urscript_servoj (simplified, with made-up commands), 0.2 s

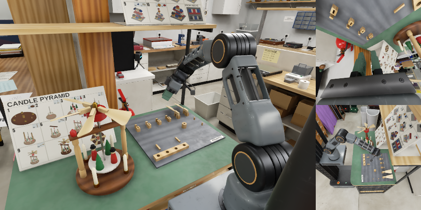R joints 14 37 82 33 58 -89, 619 -49 228, 24 42 -88, -85 52 1, 17. Torso joints 586. Base. Camera -103 389 622, 78 -42 -47, -47 -88 2
servoj([0.2422, 0.6388, 1.4250, 0.5767, 1.0094, -1.5602])
rq_move(210)
set_torso([0.586])
set_base([0.000, 0.000, 0.0000])

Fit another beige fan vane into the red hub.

servoj([0.2988, 0.7319, 1.3657, 0.6003, 0.8618, -1.3921])
set_base([0.000, 0.000, -0.0001])
